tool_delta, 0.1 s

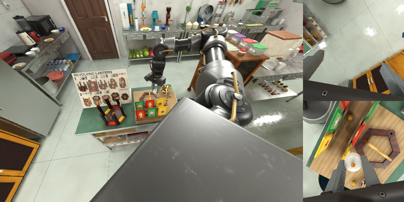R 29 518 518, -6 100 -8, -80 0 60, 30. L -595 242 -105, 0 100 0, -65 0 -76, 110. Base. Head -49 51. Camera 741, 0 78 63, 100 0 0

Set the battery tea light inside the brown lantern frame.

R547533496500501490470 L500500500500500500500 B500500500
